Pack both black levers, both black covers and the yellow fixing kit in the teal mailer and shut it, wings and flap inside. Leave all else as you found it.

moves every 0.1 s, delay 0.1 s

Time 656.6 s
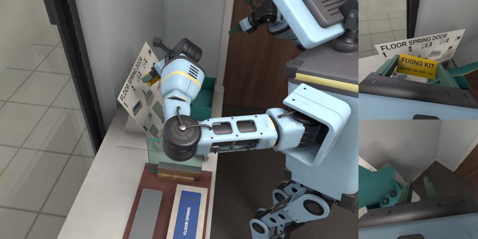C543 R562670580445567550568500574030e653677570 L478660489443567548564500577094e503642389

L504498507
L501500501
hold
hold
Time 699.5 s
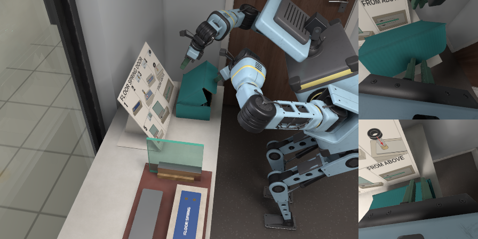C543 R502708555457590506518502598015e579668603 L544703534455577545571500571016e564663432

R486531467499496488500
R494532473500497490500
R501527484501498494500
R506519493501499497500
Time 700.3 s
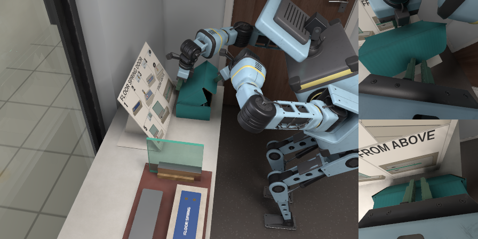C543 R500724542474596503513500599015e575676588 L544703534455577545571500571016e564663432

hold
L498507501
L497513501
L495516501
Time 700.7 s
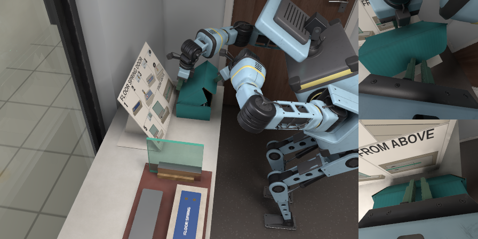C543 R500724542474596503513500599015e576676589 L544704534455577545571500571016e563664432

L493516501e498506500
L491516501
L492516501
L494517501
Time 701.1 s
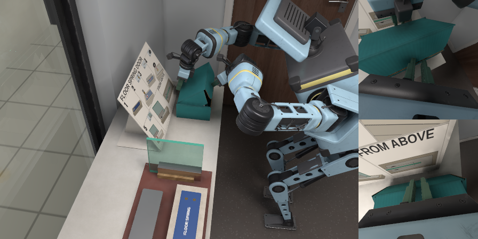C543 R500724542474596503513500599015e576676589 L541710534455577546571500571016e562667432

L497517500500500500500
L499516500
L501515500
L501509500
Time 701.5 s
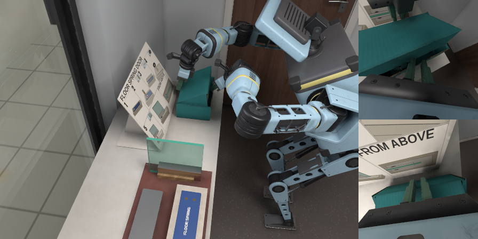C543 R500724542474596503513500599015e576676589 L540717534455576546571500571016e561671432

L500504500
hold
hold
R501492500500499500509
R501483501500498501500
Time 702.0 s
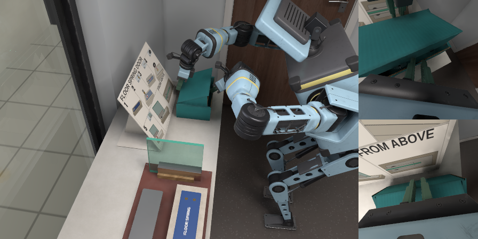C543 R500724542474596503513500599015e576675589 L541718534454576546571500571016e561672432

R506479506499494505500
R513483511499489509500
R517485514498487512500e513489552
R521486512498486512500
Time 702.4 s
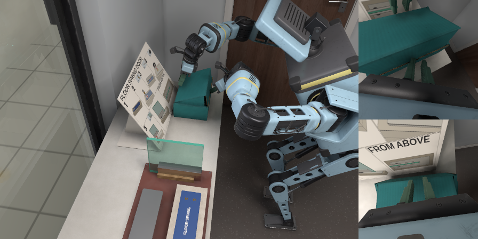C543 R504716545464593499501502600024e579671604 L541718534454576546571500571016e561672432

R526485510498485512500
R529483509498485512500
R529481508498485512500
R527481507498485512500
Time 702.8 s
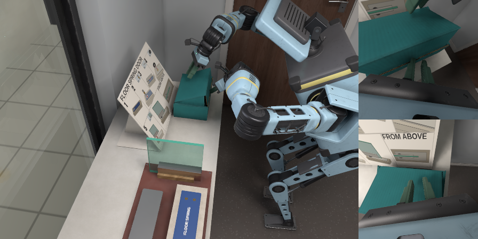C543 R515709549449585486479503598024e588669624 L541718534454576546571500571016e561672432

R526483507498486512500
R524488506498487511500
R520498504499491508500
R515508501500495505500
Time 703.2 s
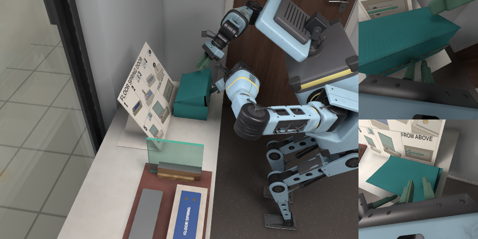C543 R526703552440575472459501591024e597671637 L541718534454576546571500571016e561672432

R509510499500497502500
R505510499 L500501500
R504511500e502502503 L504500499
R505514500 L509500498
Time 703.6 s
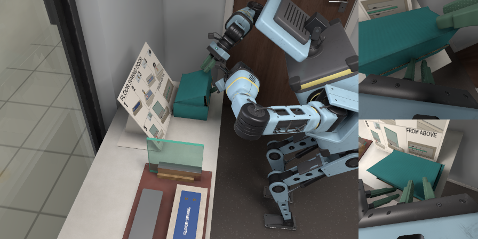C543 R530706552438573470456500590024e598673639 L541718534454576546571500571016e561672432

R506516500 L514499497
R505517499 L518497494500499500500
R504518499 L519492485501497501500e506492489
R503518499 L516488476501496502500e510489479
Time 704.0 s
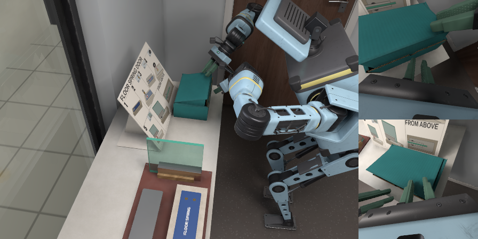C543 R532713552438573470456500590024e598676640 L547717532454576545570500571016e563670430

R502516499 L508485467501495502500e515491471
R501512500 L499482463501495501500
R500510500 L492482462501495501500
R500507500 L488479463501494502500
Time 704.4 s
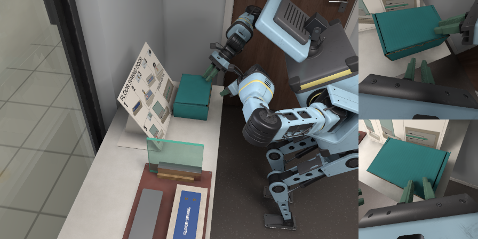C543 R533719552439573470456500590024e598679640 L550710518448574543565500576016e571668415

R500507500 L485477467502494502500
R500507500 L482474473502494502500e520494476
L483476483501494501500
R500503500 L486480492501495501500
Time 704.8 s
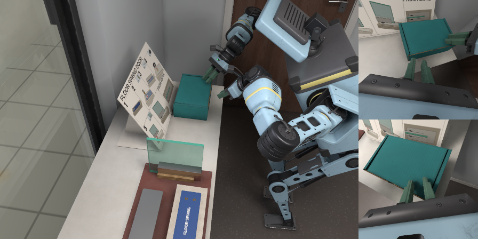C543 R533721552438573470456500590024e598680640 L544700504442571540557500582016e579666405

L491489498
hold
L499500500500499500500
hold
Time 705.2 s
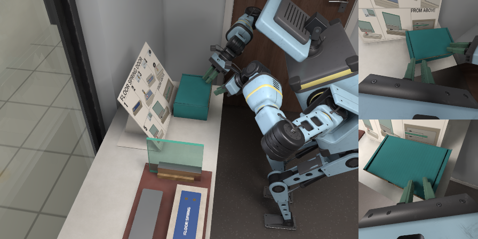C543 R533721552438572470456500590024e598680640 L541696503441571539555500584016e579665405

hold
R500492500500501499540 L500497500500500500540
R500479502500501499540e502485500 L500495500500500500540e500499501
R499467511500501500540e509480505 L500496500500500500540e501497501
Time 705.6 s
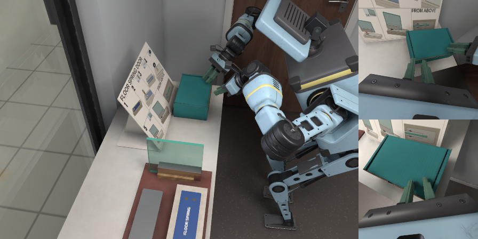C543 R533718552438573470456500590031e598677640 L541695503441571539554500584030e579665405

R499463522500503501540e515481510 L500499500500500500540
R499464532499507501527 L500500501500500500528
R499467536499510500500
R497474531500509501500 L500500500
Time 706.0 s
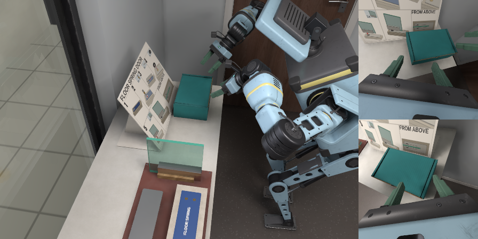C543 R533703562436572474463500593079e606671646 L541695503441571539554500584080e579664405

R495480522500507502500
R496489511499504502500
hold
hold
